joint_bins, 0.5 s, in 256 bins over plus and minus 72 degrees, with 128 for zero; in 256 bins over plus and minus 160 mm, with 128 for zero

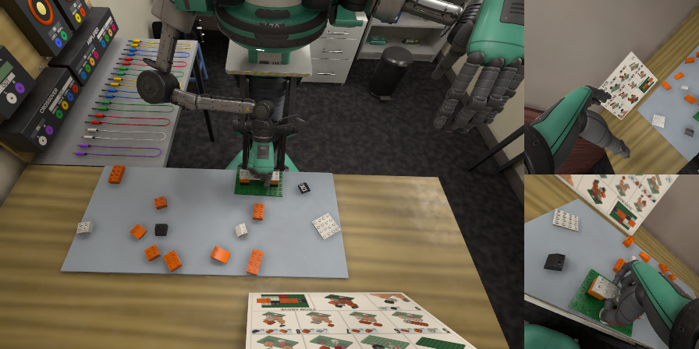R joints 33 27 -75 115 3 -87 79, 357 6 52, -2 3 -100, 100 -3 -3, 18, tips 17 24 107, 17 69 107, 6 45 63, -10 42 56, -22 42 51. L joints 80 61 -37 109 79 -99 25, 458 262 486, 0 0 -100, -97 25 0, 96, tips 15 12 123, 21 -106 124, 4 -106 125, -13 -107 122, -28 -104 102. Torso joints 345. Base. Camera 773 -18 739, -53 1 -85, -3 100 3

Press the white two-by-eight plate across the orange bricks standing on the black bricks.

128 128 128 128 128 128 128 69 127 125 128 127 133 128 128 127 135 128 127 133 128 126 132 128 128 128 128 128 128 128 255 128 128 128 128 128 128 128 128 128 128 128 128 128 128 128 128 128 128 128
